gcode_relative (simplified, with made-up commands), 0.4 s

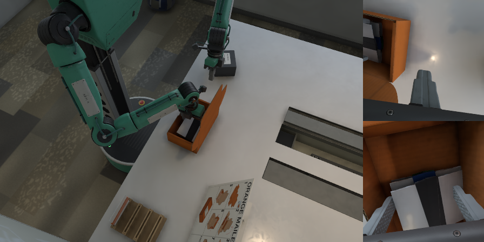R 526 -97 51, 11 0 -99, 99 1 11, 90. L 516 101 146, 7 -27 -96, -1 96 -28, 0. Base. Camera 843 -704 1218, -27 43 -86, 87 49 -3

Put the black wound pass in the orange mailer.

T1 G91 G1 X-4.3 Y0.0 Z45.3 A-0.1 B2.5 C0.0 S89.8
T2 G91 G1 X0.0 Y0.0 Z0.0 A0.0 B0.0 C0.0 S0.4
